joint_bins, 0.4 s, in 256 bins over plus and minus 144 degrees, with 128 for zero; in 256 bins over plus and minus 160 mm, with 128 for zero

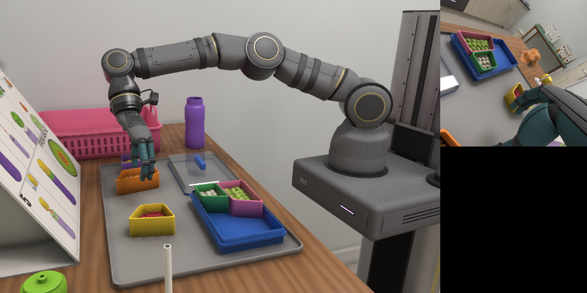R joints 31 62 36 44 5 88 -109, 572 -58 78, 7 1 -100, -13 99 0, 59, tips 13 4 105, 18 75 106, 3 76 105. Torso joints 489. Base. Camera 707 649 368, -38 -87 -32, -92 40 2

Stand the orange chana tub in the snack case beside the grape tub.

128 128 128 128 128 128 128 187 128 128 128 128 128 128 128 128 128 128 126 102 124
